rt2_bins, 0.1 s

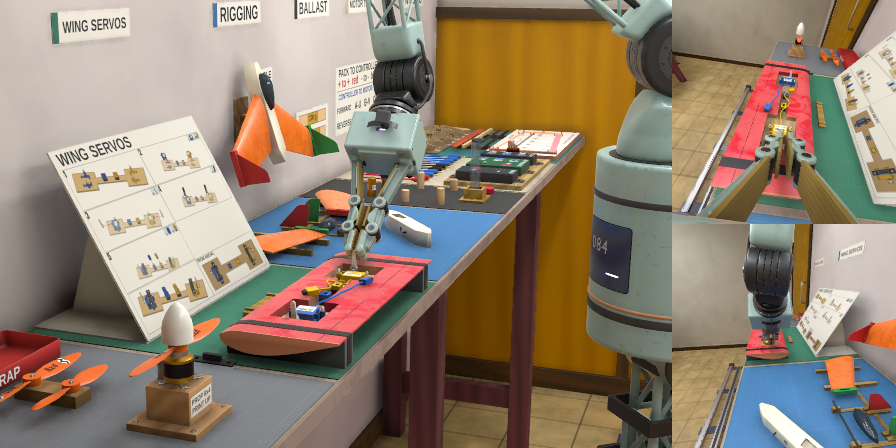R 612 14 75, 44 55 -71, 78 -63 0, 4. Base. Camera 1166 1566 504, -31 -92 -23, -95 31 0

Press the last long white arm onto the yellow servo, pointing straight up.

0 128 128 127 128 128 128 255 128 128 128
